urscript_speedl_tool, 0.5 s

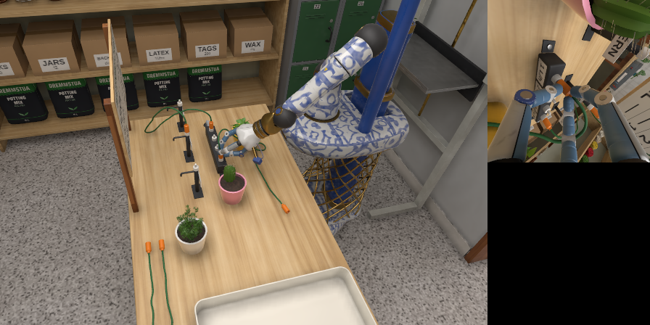R -30 867 907, -75 66 5, -66 -75 -2, 12, tips 0 -19 147, 10 6 147, -9 5 146. Base. Camera 953, 3 71 70, 100 -5 0

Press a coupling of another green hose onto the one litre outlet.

speedl(in_tool([0.000, 0.000, 0.000, 0.00, 0.00, 0.00]), a=5)
rq_move(194)
set_thumb([0.000, -0.018, 0.000])
set_index([0.046, 0.016, 0.010])
set_middle([-0.047, 0.016, 0.009])
set_base([0.000, 0.000, 0.000])
